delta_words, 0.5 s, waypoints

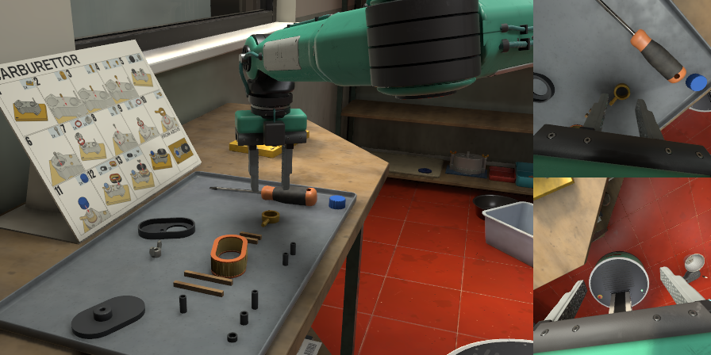R 336 144 1358, 0 100 0, 60 0 80, 110. L 9 332 882, 0 100 0, 99 0 16, 41. Base. Camera 404, 0 34 94, 100 -1 0

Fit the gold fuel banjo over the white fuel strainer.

R down 1 away 1 L right 1 down 51 near 4 cw 4 B500500500
